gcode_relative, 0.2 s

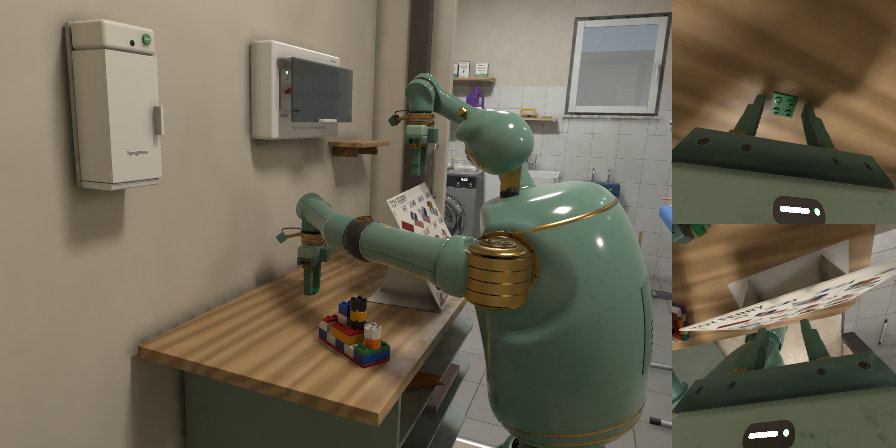R 432 -266 1143, -1 0 -100, 1 -100 0, 45. L 644 -64 834, 0 1 -100, 16 -99 -1, 52. Base. Camera 4 1096 1276, 43 -88 -20, -89 -45 2

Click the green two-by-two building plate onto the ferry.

T2 G91 G1 X0.2 Y0.1 Z0.0 A0.0 B0.0 C0.0 S17.9
